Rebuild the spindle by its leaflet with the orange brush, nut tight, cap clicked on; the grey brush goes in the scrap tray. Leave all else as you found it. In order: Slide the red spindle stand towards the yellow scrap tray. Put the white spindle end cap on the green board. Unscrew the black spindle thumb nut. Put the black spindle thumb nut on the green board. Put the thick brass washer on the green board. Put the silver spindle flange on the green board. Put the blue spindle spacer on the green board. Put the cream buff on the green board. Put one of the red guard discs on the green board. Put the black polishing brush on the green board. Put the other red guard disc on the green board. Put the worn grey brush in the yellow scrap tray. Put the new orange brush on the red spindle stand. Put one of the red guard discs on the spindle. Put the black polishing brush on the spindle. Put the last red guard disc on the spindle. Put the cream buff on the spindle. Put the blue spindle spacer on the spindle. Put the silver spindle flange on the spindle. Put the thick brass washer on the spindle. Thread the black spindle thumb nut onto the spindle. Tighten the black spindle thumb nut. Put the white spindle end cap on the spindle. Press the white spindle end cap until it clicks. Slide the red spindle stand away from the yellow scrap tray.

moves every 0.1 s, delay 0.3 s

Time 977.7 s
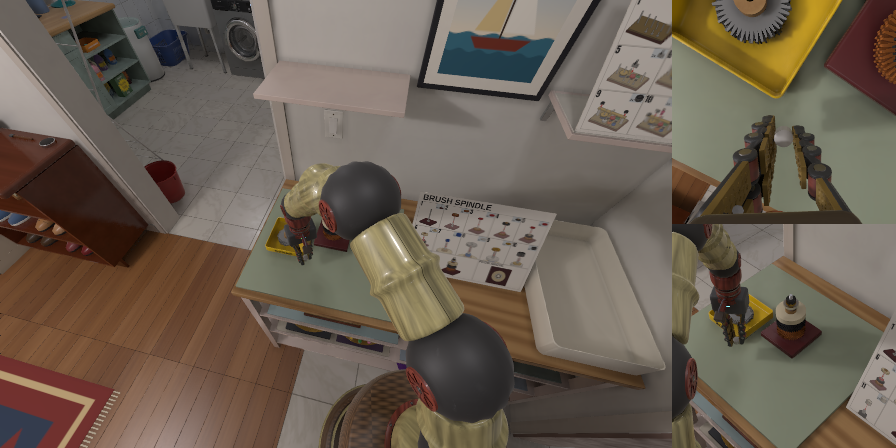C553 R475710376500600501593500537018e514568308

R523462529
R525467532
R528472534
R529481535
R529492534
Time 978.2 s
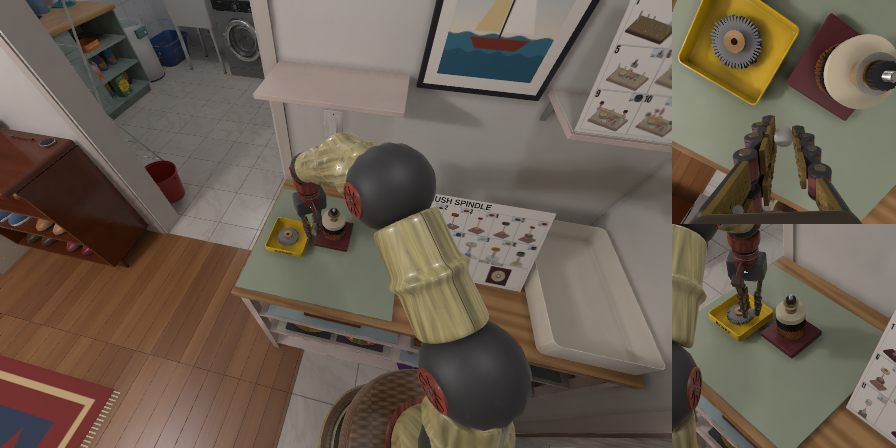C553 R485688389500600500593500537018e522562308

R524499529
R517500519
R509499509
R503498502
hold
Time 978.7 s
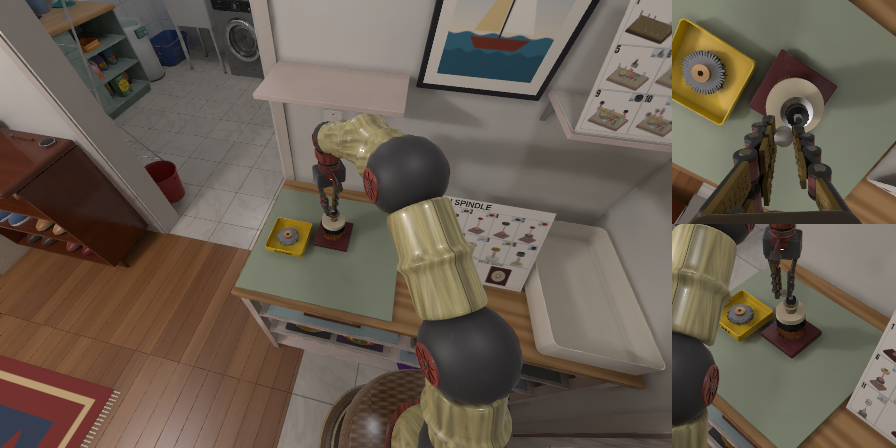C553 R499682406500600499593500537018e527567316

R501498499
hold
hold
R501501499
R501504498
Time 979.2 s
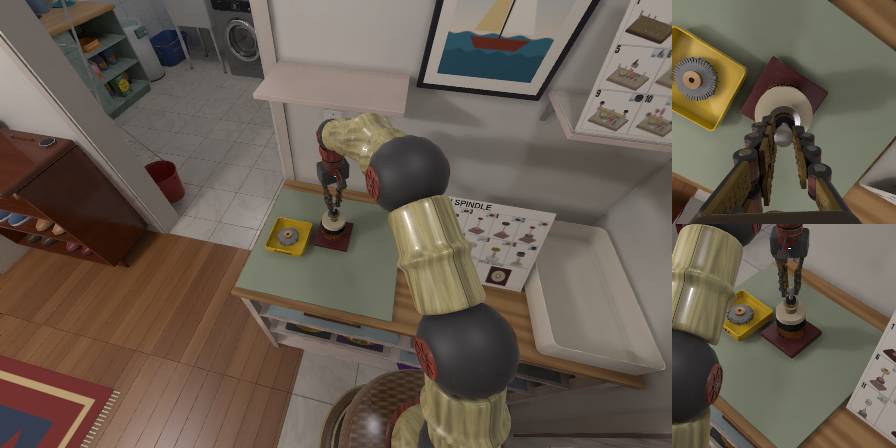C553 R500682408500600500593500537018e528567317

R501506498
R501505499
R501504499
R501503499
hold
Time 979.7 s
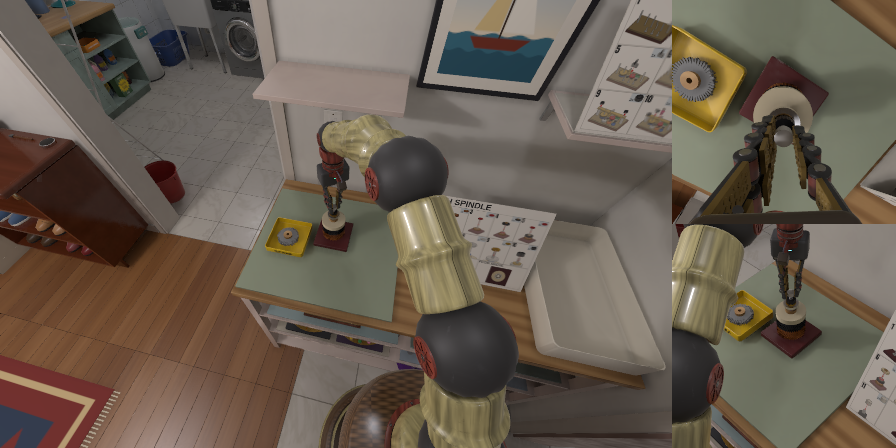C553 R500685408500600500593500537018e527569318

hold
R501499498500500500510
hold
hold
hold
hold
